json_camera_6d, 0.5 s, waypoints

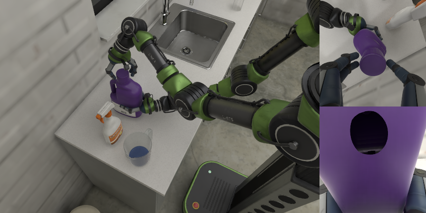R -163 -40 1162, -92 -31 24, 39 -76 52, 84, tips 0 -52 144, 12 50 146, -12 50 147. L -162 -141 1011, -2 55 83, -93 30 -22, 63, tips 0 41 146, 12 -39 147, -12 -39 146. Camera 1952, 2 -56 -83
{"right": {"position": [-0.163, -0.040, 1.162], "rotation": [-0.022, -0.572, -0.820, 0.388, -0.760, 0.521], "gripper": 0.084, "thumb": [0.000, -0.052, 0.144], "index": [0.012, 0.050, 0.146], "middle": [-0.012, 0.050, 0.147]}, "left": {"position": [-0.162, -0.141, 1.011], "rotation": [0.372, 0.778, -0.507, -0.928, 0.301, -0.219], "gripper": 0.063, "thumb": [0.000, 0.041, 0.146], "index": [0.012, -0.039, 0.147], "middle": [-0.012, -0.039, 0.146]}}

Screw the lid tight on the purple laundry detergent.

{"right": {"position": [-0.163, -0.041, 1.160], "rotation": [-0.018, -0.572, -0.820, 0.388, -0.760, 0.521], "gripper": 0.069, "thumb": [0.000, -0.023, 0.141], "index": [0.012, 0.026, 0.144], "middle": [-0.012, 0.026, 0.145]}, "left": {"position": [-0.162, -0.142, 1.011], "rotation": [0.877, 0.412, -0.245, -0.479, 0.722, -0.500], "gripper": 0.063, "thumb": [0.000, 0.041, 0.146], "index": [0.012, -0.040, 0.147], "middle": [-0.012, -0.040, 0.146]}}
